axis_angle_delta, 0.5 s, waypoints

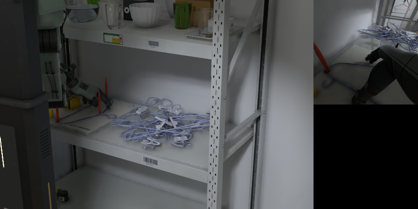R 717 218 38, 50 1 -87, 3 -100 1, 115, tips 19 -13 147, 31 126 149, 8 126 150, -13 48 80. Base. Camera -1274 -1101 901, 84 41 -35, 44 -90 -1

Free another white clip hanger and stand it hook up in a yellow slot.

position: 0.0 0.0 4.4; thumb: 0.0 -0.1 0.0; index: 0.0 -0.1 0.0; middle: 0.0 -0.1 0.0; ring: 0.0 0.0 -0.1
base: 0.0 0.0 0.0
